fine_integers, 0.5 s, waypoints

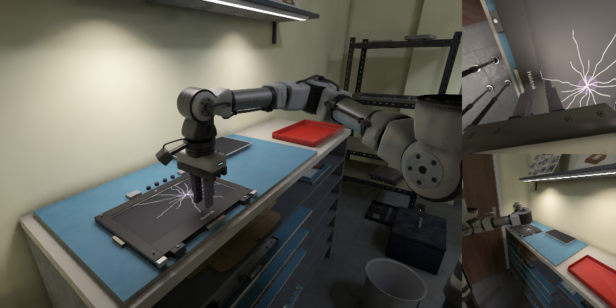R 674 108 61, 1 0 -100, 99 -10 1, 24. Base. Camera 337 512 376, 50 -79 -36, -85 -53 -2
67379,10775,6126,23263,20986,44,2424,0,0,0

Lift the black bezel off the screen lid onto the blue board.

66013,11320,6107,23260,21074,3,2424,6,0,0
